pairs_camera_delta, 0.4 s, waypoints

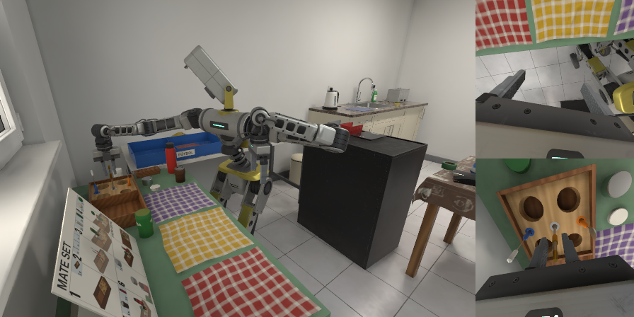R -626 68 1135, 1 94 35, 85 -19 49, 28. L 75 55 849, 1 94 35, -21 -34 92, 110. Base. Camera 592, -1 -94 -35

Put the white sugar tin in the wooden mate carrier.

R: position x=-3 y=-67 z=-16 rotation rx=-0.1 ry=-0.1 rz=+0.0 grip=+6 | base forward=+0 left=+0 turn_left=+0.0
